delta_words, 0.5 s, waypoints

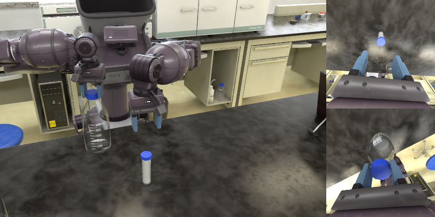R -244 449 926, 0 100 -2, -100 0 1, 46. L -42 454 732, 1 100 -2, -96 0 -27, 60. Camera 683, 1 48 88, 100 -2 0

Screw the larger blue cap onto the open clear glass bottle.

R left 1 down 14 away 1 tipaway 1 cw 35 close 10 L down 1 near 1 tipaway 0
